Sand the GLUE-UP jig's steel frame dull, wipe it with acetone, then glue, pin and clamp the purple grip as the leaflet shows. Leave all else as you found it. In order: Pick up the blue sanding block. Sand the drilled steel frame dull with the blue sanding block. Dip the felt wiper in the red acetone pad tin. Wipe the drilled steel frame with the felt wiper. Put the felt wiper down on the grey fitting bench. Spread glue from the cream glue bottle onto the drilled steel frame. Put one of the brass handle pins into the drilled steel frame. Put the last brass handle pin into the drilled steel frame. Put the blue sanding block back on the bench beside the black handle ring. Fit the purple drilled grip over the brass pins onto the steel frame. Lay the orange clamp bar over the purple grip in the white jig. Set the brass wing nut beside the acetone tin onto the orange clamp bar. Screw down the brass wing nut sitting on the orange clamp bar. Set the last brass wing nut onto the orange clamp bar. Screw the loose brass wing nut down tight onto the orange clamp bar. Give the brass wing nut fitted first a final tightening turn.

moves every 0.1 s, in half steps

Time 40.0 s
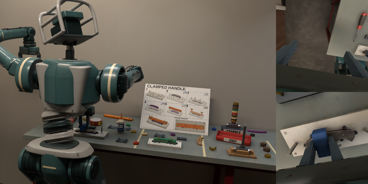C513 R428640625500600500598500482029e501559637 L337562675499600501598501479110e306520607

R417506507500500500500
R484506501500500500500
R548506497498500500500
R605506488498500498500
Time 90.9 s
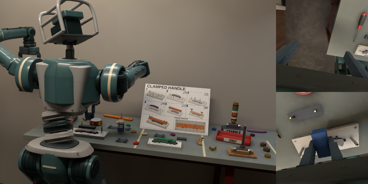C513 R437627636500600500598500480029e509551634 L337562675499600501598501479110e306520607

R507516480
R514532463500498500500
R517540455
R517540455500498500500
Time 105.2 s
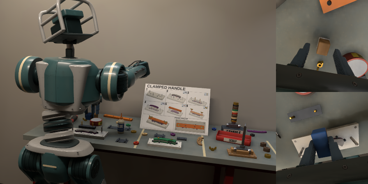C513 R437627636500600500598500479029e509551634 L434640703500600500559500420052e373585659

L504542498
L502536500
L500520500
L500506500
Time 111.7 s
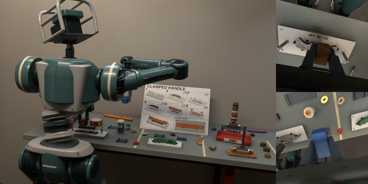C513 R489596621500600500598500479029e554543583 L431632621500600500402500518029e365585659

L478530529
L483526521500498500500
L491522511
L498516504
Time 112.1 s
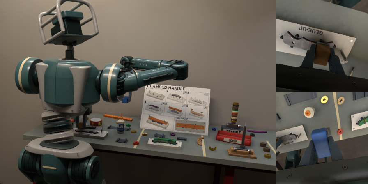C513 R489596621500600500598500479029e554544583 L426638627500600500401500516029e359587658

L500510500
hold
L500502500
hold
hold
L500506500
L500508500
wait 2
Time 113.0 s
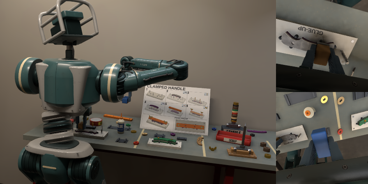C513 R489596621500600500598500479029e554544583 L426640627500600500401500516029e358587658

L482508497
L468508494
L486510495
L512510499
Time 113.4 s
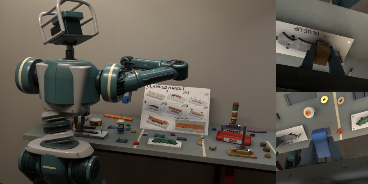C513 R489596621500600500598500479029e554544583 L425640627501600501401500516029e356587658

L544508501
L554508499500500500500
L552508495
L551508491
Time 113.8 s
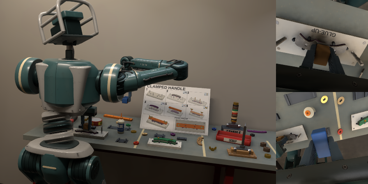C513 R489596621500600500598500479029e554544583 L435640626500600500401500517029e367588658

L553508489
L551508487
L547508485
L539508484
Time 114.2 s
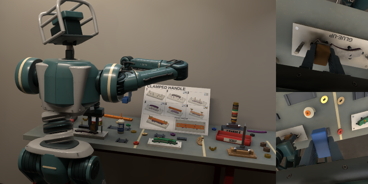C513 R489596621500600500598500479029e554544583 L446640624500600500401500517029e378589657

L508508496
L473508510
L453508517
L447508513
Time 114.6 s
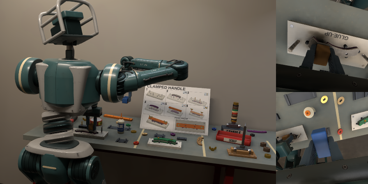C513 R489596621500600500598500479029e554544583 L440640625501600500401501517029e374589658

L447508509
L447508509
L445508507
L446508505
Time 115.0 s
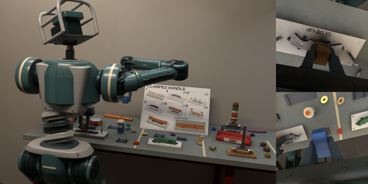C513 R489596621500600500598500479029e554544583 L431640627502600501401501517029e363588658

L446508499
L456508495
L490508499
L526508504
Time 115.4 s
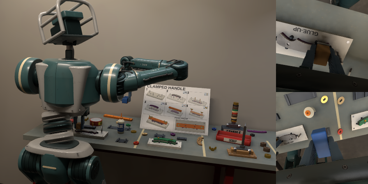C513 R489596621500600500598500479029e554544583 L424640627501600501401500517029e355587657

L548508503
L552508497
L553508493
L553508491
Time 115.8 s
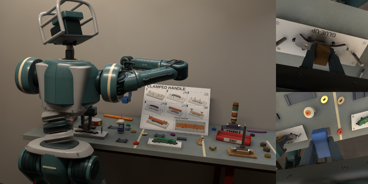C513 R489596621500600500598500479029e554544583 L434640627500600501401500517029e367588658

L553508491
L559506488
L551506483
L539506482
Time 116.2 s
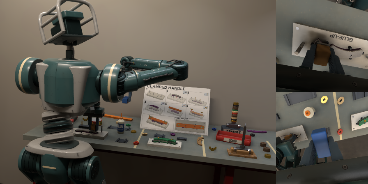C513 R489596621500600500598500479029e554544583 L446640624500600501401500517029e379589657

L506506496
L473506512
L453506517
L447506513
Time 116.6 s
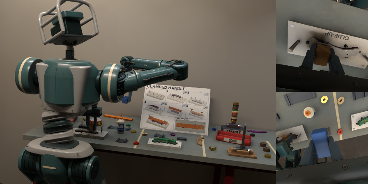C513 R489596621500600500598500479029e554544583 L440640625501600500401501516029e374589658

L445506509
L447506507
L445506507
L446506505
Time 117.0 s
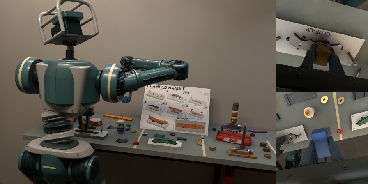C513 R489596621500600500598500479029e554544583 L431640627501600501401501517029e362588658

L448506499
L458506495
L492506500
L528506504
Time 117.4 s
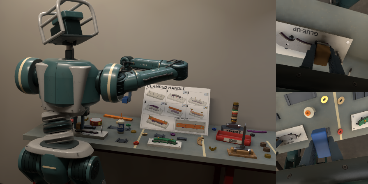C513 R489596621500600500598500479029e554544583 L424640627500600501401500517029e355587658

L548506503
L552506497
L553506493
L553506491
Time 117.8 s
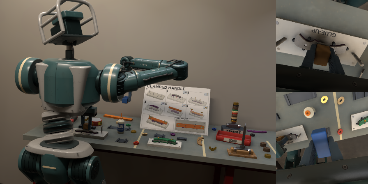C513 R489596621500600500598500479029e554544583 L436640626500600501401500517029e367588658

L553506491
L551506489
L547506485
L539506482
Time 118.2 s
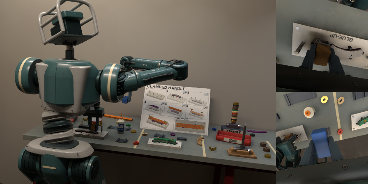C513 R489596621500600500598500479029e554544583 L446640624500600501401500517029e379589657

L506506496
L473506510
L453506515
L447506513
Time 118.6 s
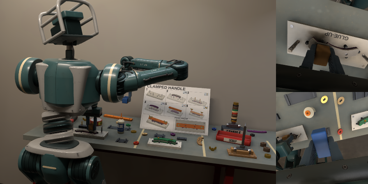C513 R489596621500600500598500479029e554544583 L440640625501600500401501517029e375589658

L447506511
L447506509
L447506507
L446506505
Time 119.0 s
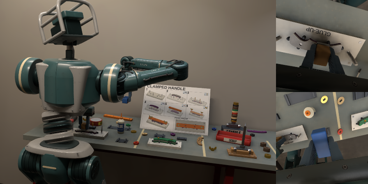C513 R489596621500600500598500479029e554544583 L429640627501600501401501517029e362588658

L448506499
L454506495
L466506494
hold
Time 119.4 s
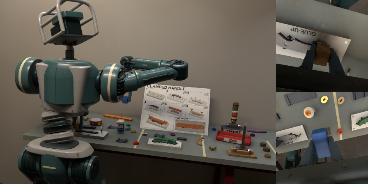C513 R489596621500600500598500479029e554544583 L422640627501600501401501517029e354587657

L496506500
hold
L496500500
L496474500
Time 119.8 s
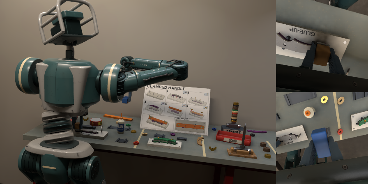C513 R489596621500600500598500479029e554544583 L421639626500600500401500516029e353587657

L500444508500494500500
L502440534500472500500
L502454564500446502500
L503474586498426502500
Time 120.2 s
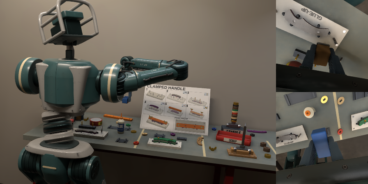C513 R489596621500600500598500479029e554544583 L422629634500600501400500495029e352581659

L506490599500416500500
L508504603500414500500
L512512603502414500500
L514516603502414500500
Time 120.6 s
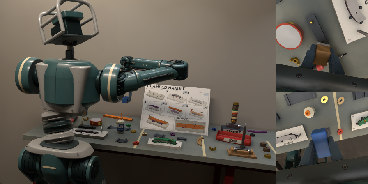C513 R489596621500600500598500479029e554544583 L424629659500600500430500428029e349581658

L514518601502414500500
L514520603502412498500
L514522603502412498500
L516522603500414500500
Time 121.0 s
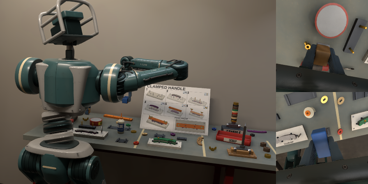C513 R489596621500600500598500479029e554544583 L426633682500600500492500400029e354583659

L516522603500414500500
L516520603502414500500
L514524597504418500500
L512538571504440500500
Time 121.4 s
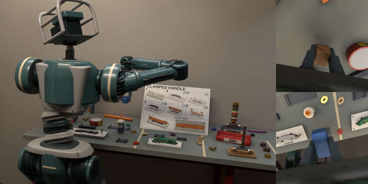C513 R489596621500600500598500479029e554544583 L429639704500600499552500415029e367584660

L508550537502470500500e534506498
L503546514502488498500e514510497
L502532504
L500516500
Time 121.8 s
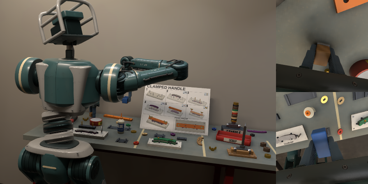C513 R489596621500600500598500479029e554544583 L429647707501600500560500420029e371586659

L500506500
hold
hold
L500502500500500500518
hold
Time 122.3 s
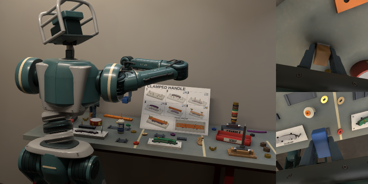C513 R489596621500600500598500479029e554544583 L429647707500600501560500420034e371586659

hold
hold
hold
hold
L500474500
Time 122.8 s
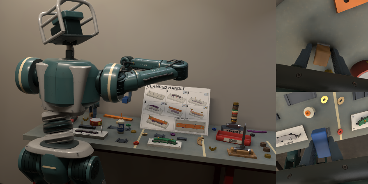C513 R489596621500600500598500479029e554544583 L429647706500600500560500420047e371586659

L498444500
L498426502
L498422502
L500432500
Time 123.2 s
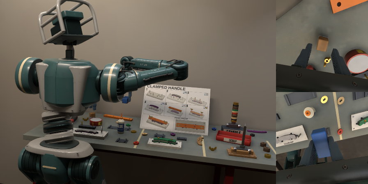C513 R489596621500600500598500479029e554544583 L429631707501600501560500420047e369581661

L500446500
L500468500
L500490500
hold
L500500500
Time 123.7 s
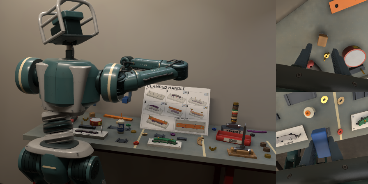C513 R489596621500600500598500479029e554544583 L429625707501600500560500420047e369577662

hold
B499498501
B498495503
B497491505
B495488507
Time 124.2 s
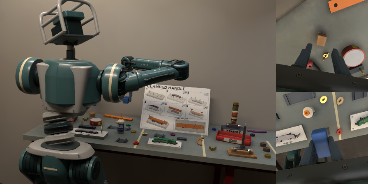C513 R491596621500600500598500480029e556544583 L429625706501600500560500420047e370577660

B494485509
B493482511
B492479513
L502500500500500502500 B490476515
